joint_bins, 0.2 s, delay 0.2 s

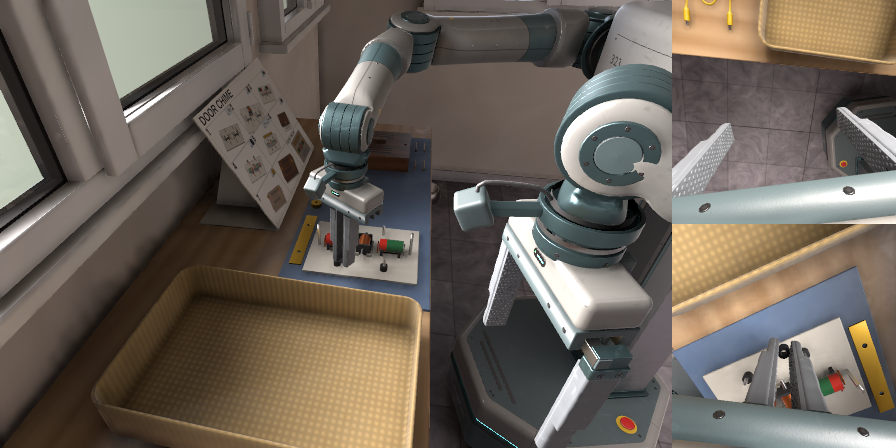R joints 93 -4 -101 65 -83 81 25, 654 126 820, 1 0 -100, 69 -73 1, 14. L joints 105 74 -87 108 99 -104 35, 503 486 974, 0 0 -100, 0 -100 0, 128. Torso joints 593. Base. Camera 704 732 1351, -5 -80 -60, -100 6 0

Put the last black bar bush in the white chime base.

131 147 126 163 124 125 143 0 128 128 128 128 128 128 128 255 128 128 128 128
